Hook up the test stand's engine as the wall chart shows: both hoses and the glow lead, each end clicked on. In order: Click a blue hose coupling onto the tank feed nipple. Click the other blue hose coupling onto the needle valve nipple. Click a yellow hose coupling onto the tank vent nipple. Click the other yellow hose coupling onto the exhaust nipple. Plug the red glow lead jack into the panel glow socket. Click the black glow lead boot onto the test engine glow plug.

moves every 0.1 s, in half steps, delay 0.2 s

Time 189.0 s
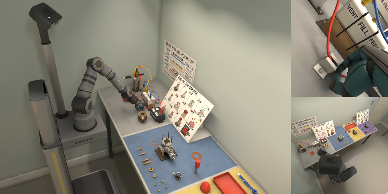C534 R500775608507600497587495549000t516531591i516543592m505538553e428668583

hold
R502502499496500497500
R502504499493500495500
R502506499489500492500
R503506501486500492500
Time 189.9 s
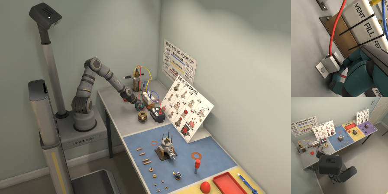C534 R500776608513598487587495549000t516531591i516543592m505538553e423671588

R501500502479496487500t500510495i502490494
R501502502479496487500
R500502500480498488500t501511494i503489493
R500502500483498491500t501513493i503487492
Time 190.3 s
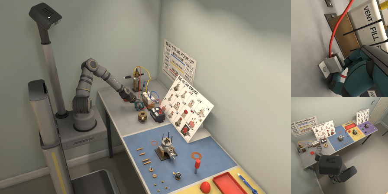C534 R501776608520595476586495552000t516531590i516543592m505538553e417676592

R502502499490498494500t501515491i503486490
Rt502517490i504484488
Rt502518489i504483487
Rt502519488i504483486
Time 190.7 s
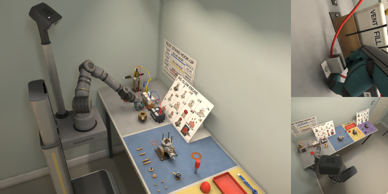C534 R501776608525592468585495553000t516531590i516543591m505538553e412680595

hold
Ri504483487
hold
hold
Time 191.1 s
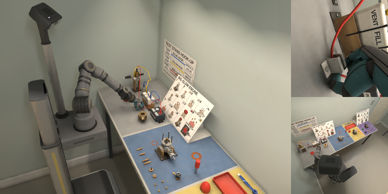C534 R501776608525591468585495553000t516532590i516543591m505538553e411681595

R504502500
R510502501t502518489
Rt501513493i503489492m500500501
Rt500502498i500501498m500499503
Rt499494500i499510500m500499508
Rt499493501i498511501m500499505
Rt499492502i498512502
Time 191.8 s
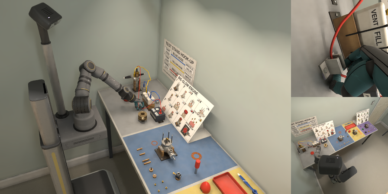C534 R501776608525591468585495553000t515532590i516543591m505538554e412681595

Rt500493502i499509501m500500502
hold
R502498499t500493501i499505500m500500503
R501478497i500501500
